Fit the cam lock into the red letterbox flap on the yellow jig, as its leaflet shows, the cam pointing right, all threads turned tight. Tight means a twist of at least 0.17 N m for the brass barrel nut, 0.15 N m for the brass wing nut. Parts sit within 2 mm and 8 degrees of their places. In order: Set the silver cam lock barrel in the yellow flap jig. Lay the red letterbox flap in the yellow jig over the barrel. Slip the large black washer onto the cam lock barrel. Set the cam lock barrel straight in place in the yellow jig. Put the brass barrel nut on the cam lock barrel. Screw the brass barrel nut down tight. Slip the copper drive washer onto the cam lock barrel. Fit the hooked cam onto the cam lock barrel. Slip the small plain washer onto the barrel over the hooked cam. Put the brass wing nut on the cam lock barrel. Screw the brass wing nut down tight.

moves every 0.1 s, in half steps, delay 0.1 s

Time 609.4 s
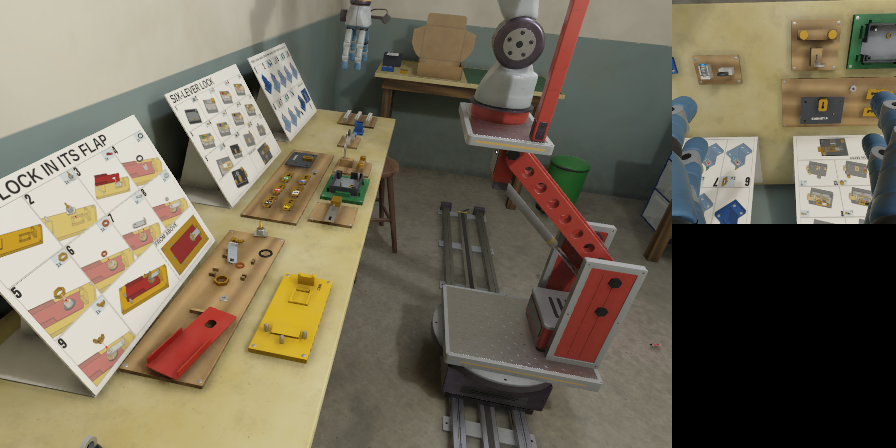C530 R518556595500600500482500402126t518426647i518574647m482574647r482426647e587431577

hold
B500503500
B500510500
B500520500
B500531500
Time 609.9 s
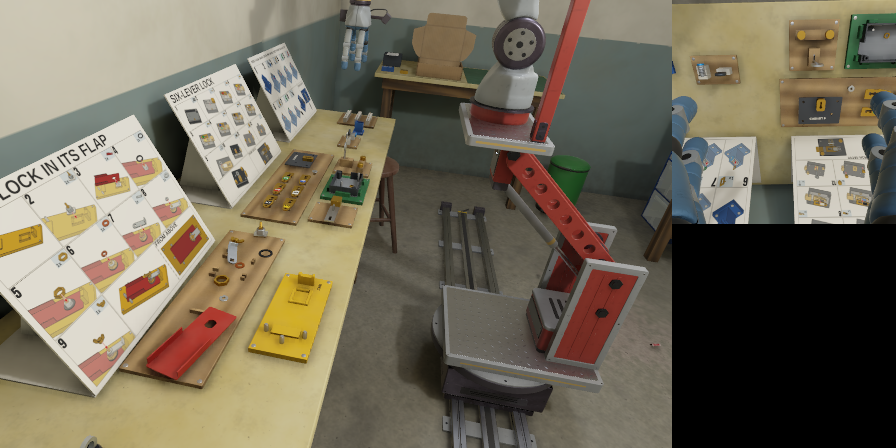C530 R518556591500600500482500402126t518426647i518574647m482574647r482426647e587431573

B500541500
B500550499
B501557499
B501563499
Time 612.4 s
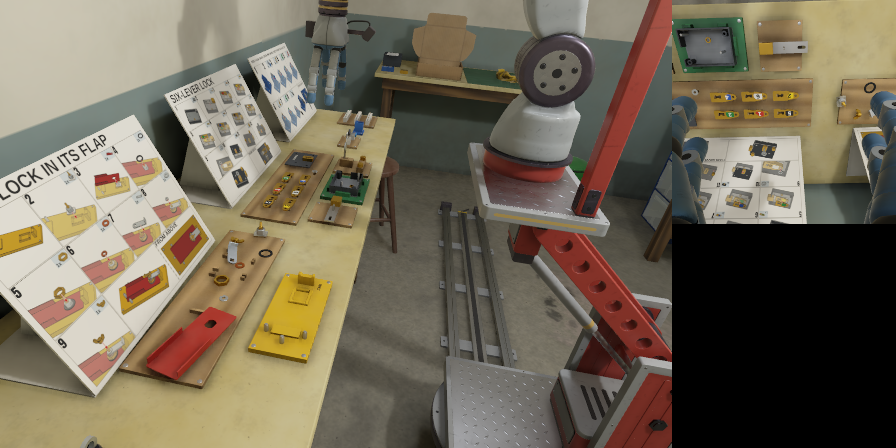C530 R499555496501600500482500402126t518429647i518572647m482572647r482428647e568431478

R484494486500498496500t500510500i500490500m500490500r500510500
R482492485500498496500t500510500i500490500m500490500r500510500
R481492483498496495500t500508500i500489500m500489500r500511500
R481492483497496497500t500506500i500489500m500489500r500511500
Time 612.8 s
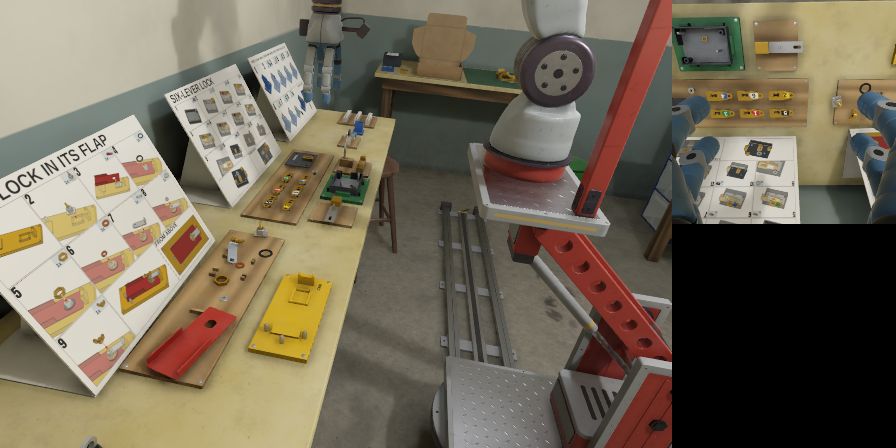C530 R496554493503600500484501401105t518440647i518561647m482561647r482439647e565432477

R480492480500496496500t500505500i500489500m500489500r500511500
R482492481500496496500t500505500i500489500m500489500r500511500
R482492481498496495500t500507500i500489500m500489500r500511500
R481492483498496495500t500508500i500489500m500489500r500511500
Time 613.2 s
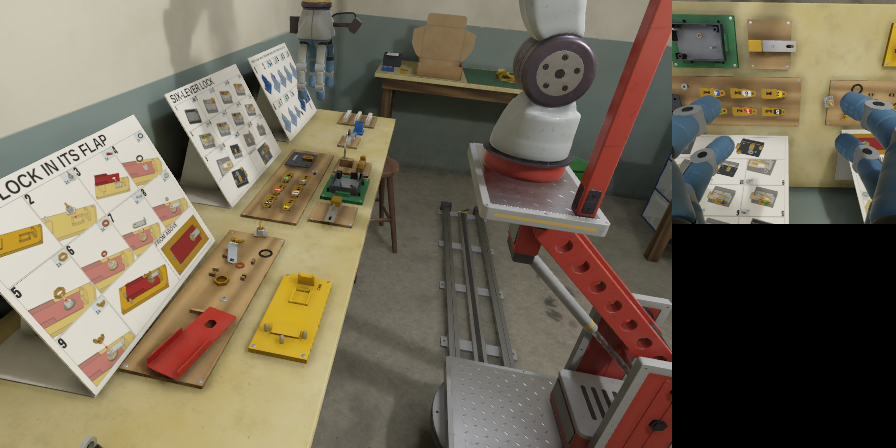C530 R492552489507600499487500401082t518448647i518546647m482546647r482454647e562433476

R480492482t500508500i500489500m500489500r500511500
R480492480500498496500t500508500i500489500m500489500r500511500
R480492480500496496500t500509500i500488500m500488500r500512500
R481492483500496496500t500509500i500488500m500488500r500512500
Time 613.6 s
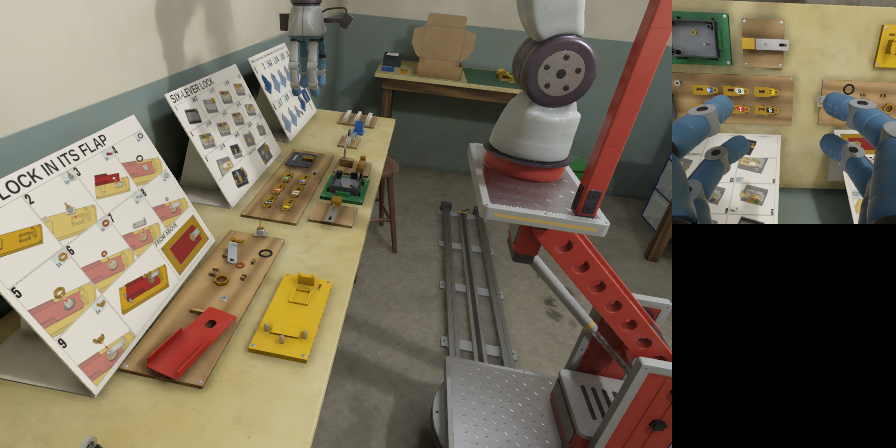C530 R488551485510599499489500401058t518458647i518533647m482533647r482467647e559435475

R481490483500496496500t500509500i500494500m500494500r500506500
R482492481498496495500t500510500i500494500m500494500r500506500
R480492480498496495500t500511500
R481492483500498496500t500501499i500498499m500498499r500502499
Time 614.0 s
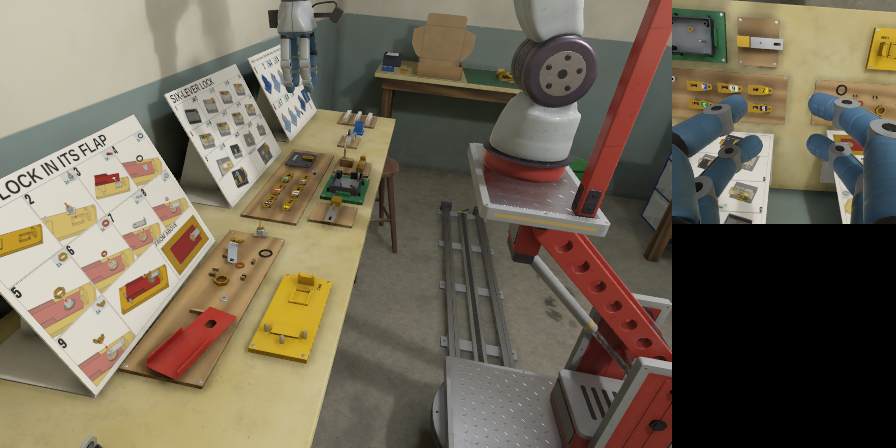C530 R485549481514599499492500400038t518471647i518524647m482524647r482476647e555436473

R481492483500498496500t500507498i500488497m500488497r500512497
R480492482500496496500t500503500i500499500m500499500r500501500
R482492481498496495500
R480492480500496496500t500501500i500501500m500501500r500499500
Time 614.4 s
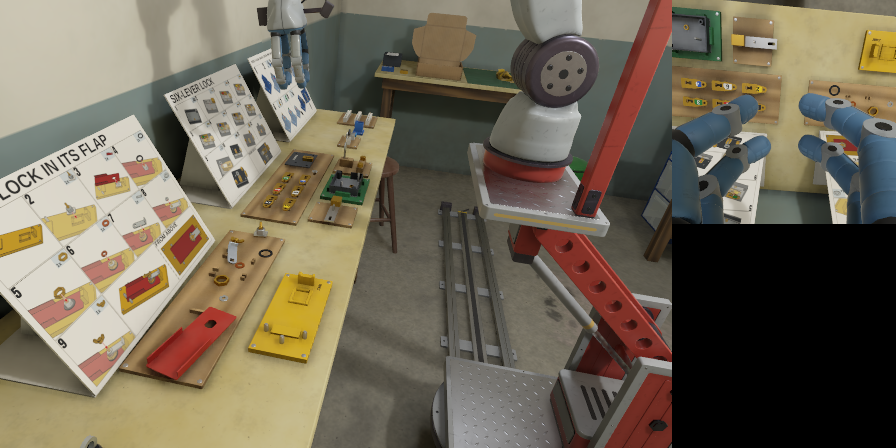C530 R481547478517599499494500400029t518475647i518520646m482520646r482480646e552438472

R481492483500496496500t500502500i500503500m500503500r500497500
R482492481500496496500i500502500m500502500r500498500
R481492483500498496500
R482492481500498496500
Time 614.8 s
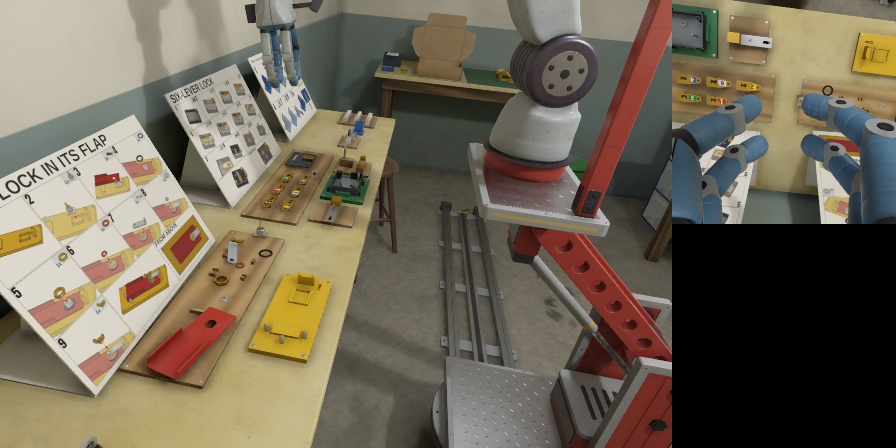C530 R477545474520598500496500400029t518477646i518523646m482523646r482477646e548440471

R480492482500496496500
R480492480498496495500
R480494480498496495500
R481494483500496496500
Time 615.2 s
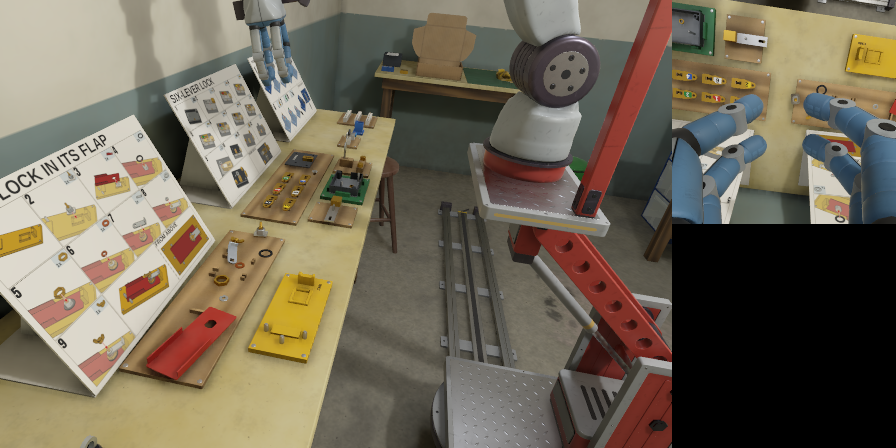C530 R473544470524597500499500400029t518477646i518523646m482523646r482477646e544443469

R481490483500496496500
R483492484500498496500
R485494484500498496500
R490496489
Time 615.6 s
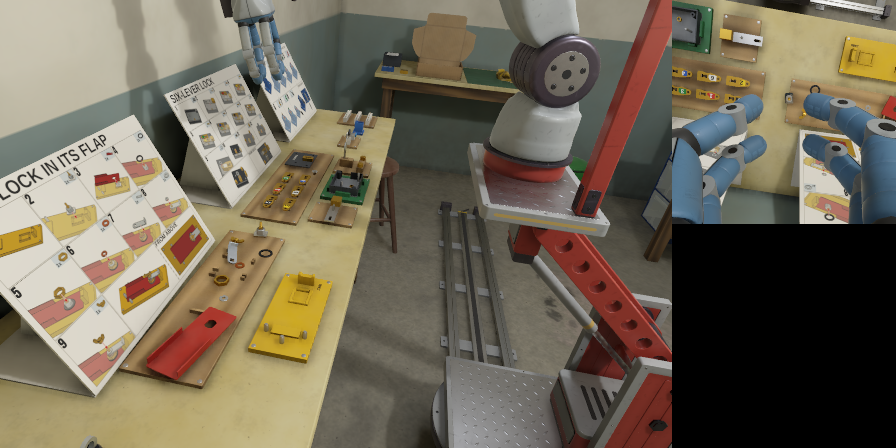C530 R470542467527596500501500400029t518477646i518523646m482523646r482477646e541445468

R492498494501498498500
hold
R498500499
hold
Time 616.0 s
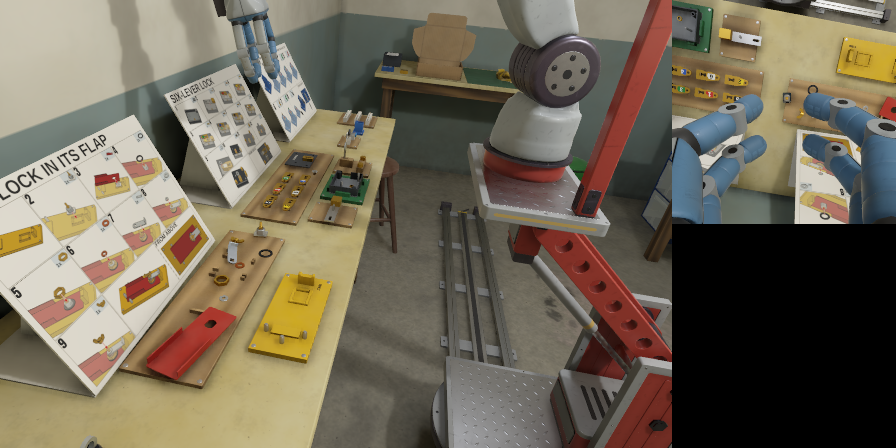C530 R469542466528596501502500400029t518477646i518523646m482523646r482477646e539446467

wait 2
R498504499
R497512501e497508503
R496520500e494514504
R496530500e492518503
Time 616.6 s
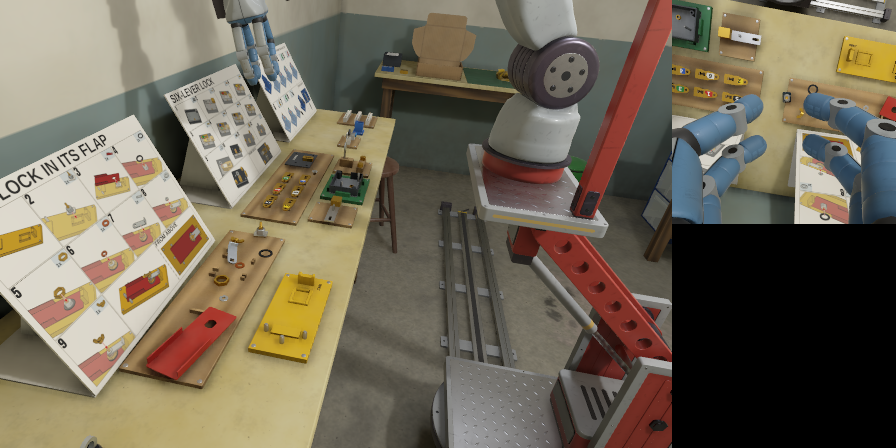C530 R468545466528596501502500400029t518477646i518523646m482523646r482477646e538448467

R500534500e492520503
R497544501e489526504
R497554501e487532505
R501554498e489532504
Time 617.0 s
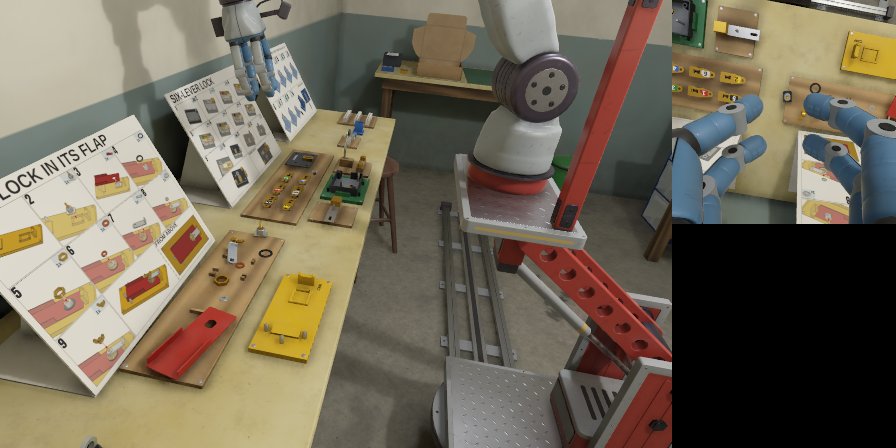C530 R468554466528596501502500400029t518477646i518523646m482523646r482477646e536453468

R500548500e492530503
R500544500e494530504
R500542500e494530504
R500540500e496530505
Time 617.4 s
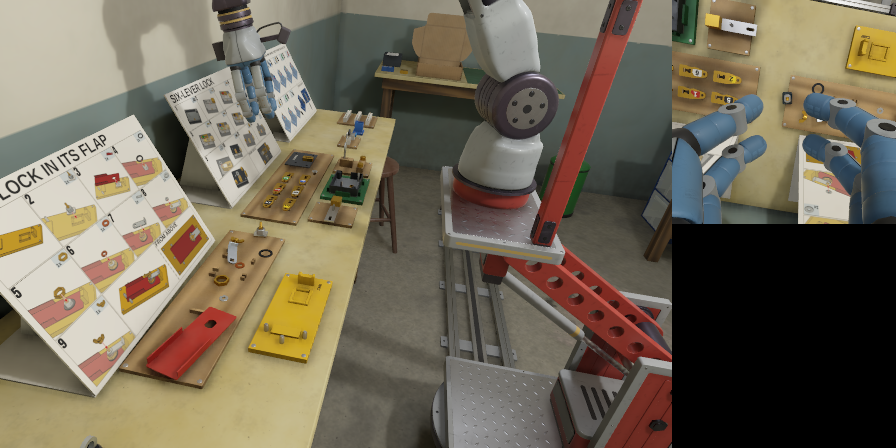C530 R468564466527596501502500400029t518477646i518523646m482523646r482477646e535459469

R502540501e496532505
R502544501e496534505
R500544500e497536503
R501544498e497536503
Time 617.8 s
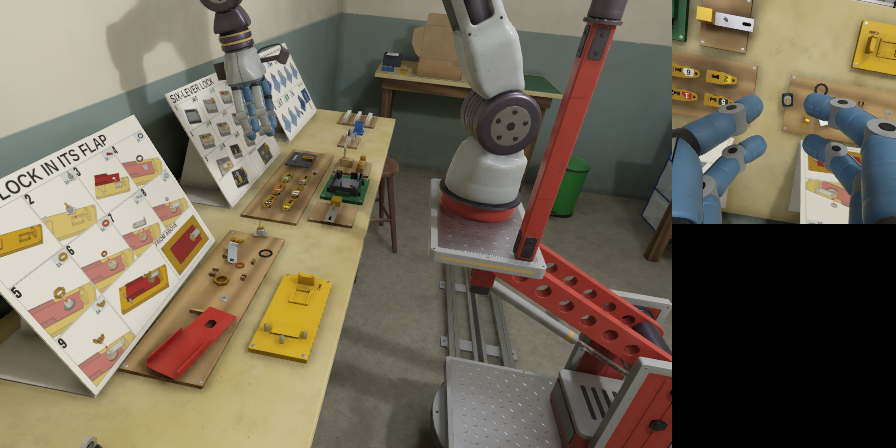C530 R468571466527596501502500400029t518477646i518523646m482523646r482477646e534466469

R501548498e495538502
R502546501e497536503
R502542501e497536503
R502542501e497536503
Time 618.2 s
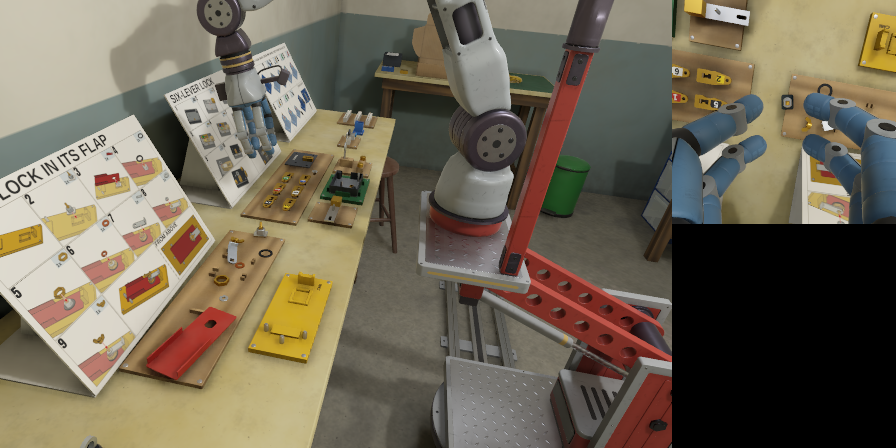C530 R468581466527596501502500400029t518477646i518523646m482523646r482477646e533474470

R501544498e497538503
R501546498e497540503
R500542500e499540502
R500544500e498540504
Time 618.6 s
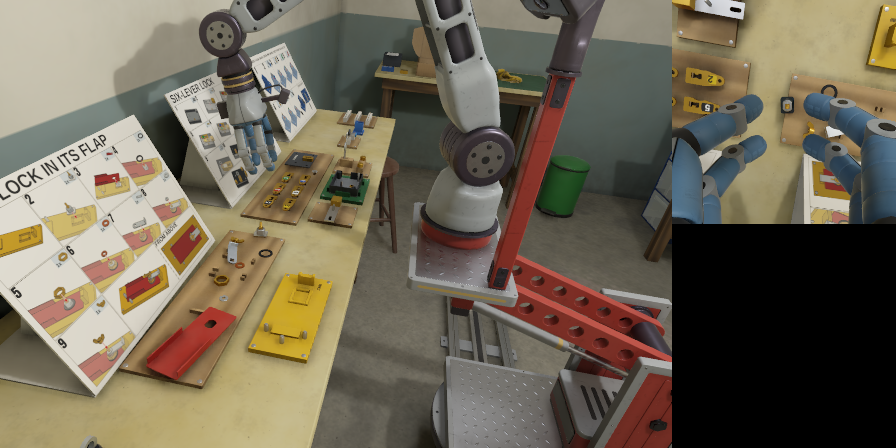C530 R468590466528596501502500400029t518477646i518523646m482523646r482477646e532482470

R502544501e499540502
R501546498e497540501
R502544501e499540502
R502546501e497540501
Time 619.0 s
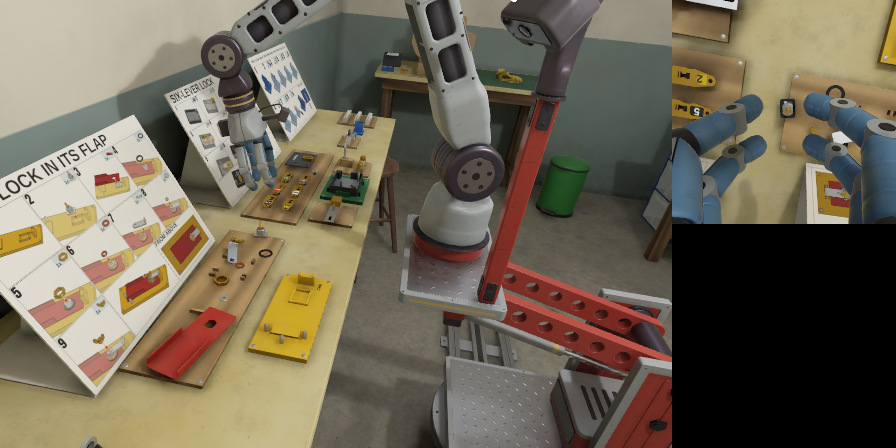C530 R469599466527596501502500400029t518477646i518523646m482523646r482477646e532490471

R502544501e499540502
R501544498e497540501
R501542498e499540502
R500544500e499540502
